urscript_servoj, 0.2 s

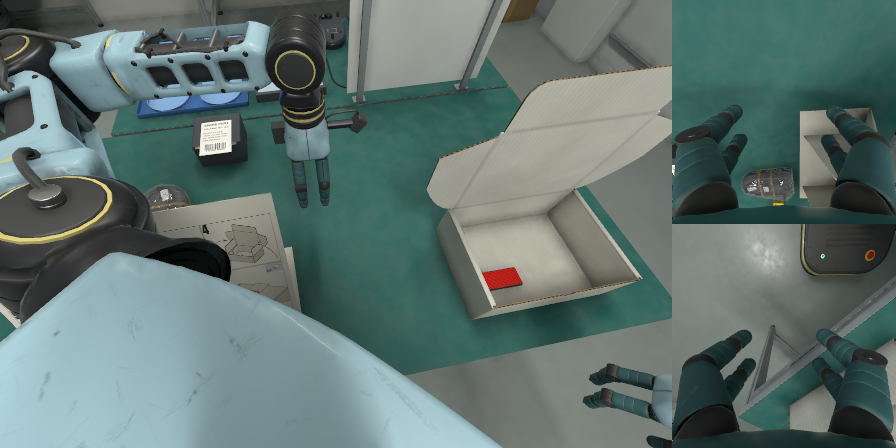R joints 105 89 -124 133 77 -76 -45, 330 -324 97, 0 0 -100, 0 100 0, 67, tips 18 -41 131, 19 42 132, -19 41 131, -19 -41 131. L joints 71 77 -69 132 88 -94 97, 357 268 186, 0 0 -100, -73 -68 0, 87, tips 19 52 131, 19 -51 131, -19 -51 131, -19 52 131. Torso joints 665. Base. Head 35 60. Camera 107 38 598, 41 29 -87, 57 -82 0
servoj([1.8358, 1.5601, -2.1570, 2.3138, 1.3492, -1.3341, -0.7881]) # right
rq_move(102) # right
set_thumb([0.018, -0.041, 0.131]) # right
set_index([0.019, 0.042, 0.132]) # right
set_middle([-0.019, 0.041, 0.131]) # right
set_ring([-0.019, -0.041, 0.131]) # right
servoj([1.2395, 1.3497, -1.2103, 2.3091, 1.5433, -1.6449, 1.6936]) # left
rq_move(56) # left
set_thumb([0.019, 0.052, 0.131]) # left
set_index([0.019, -0.051, 0.131]) # left
set_middle([-0.019, -0.051, 0.131]) # left
set_ring([-0.019, 0.052, 0.131]) # left
set_torso([0.665])
set_base([0.000, 0.000, 0.0000])
set_head([0.6106, 1.0477])

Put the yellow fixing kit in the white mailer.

servoj([1.8362, 1.5617, -2.1567, 2.3165, 1.3481, -1.3352, -0.7869]) # right
set_thumb([0.018, -0.042, 0.130]) # right
set_index([0.019, 0.041, 0.132]) # right
set_ring([-0.019, -0.042, 0.131]) # right
servoj([1.2146, 1.5453, -1.1962, 2.2893, 1.5770, -1.5892, 1.4914]) # left
rq_move(55) # left
set_index([0.019, -0.052, 0.131]) # left
set_middle([-0.019, -0.052, 0.131]) # left
set_base([0.000, 0.000, -0.0002])
